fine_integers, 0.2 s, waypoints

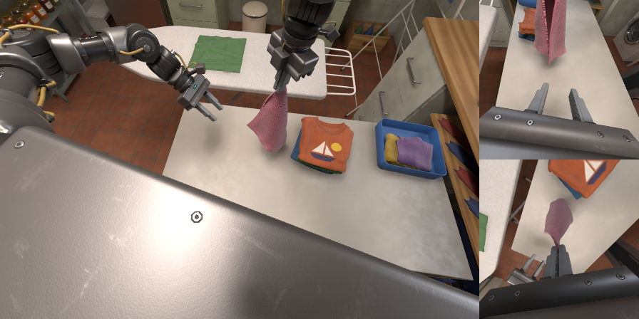R 528 73 1127, -2 11 -99, -58 -81 -7, 3. L 500 260 970, -2 -72 -69, -100 3 0, 40. Base. Camera 108 23 1529, 41 16 -90, 36 -93 0
52800,7335,112671,-29009,9315,821,257,49980,26021,96950,17159,-17660,7299,4043,0,0,0

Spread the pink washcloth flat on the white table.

52819,7356,112752,-29460,7495,701,0,50661,24999,96921,16576,-18004,7166,4043,-9,0,0
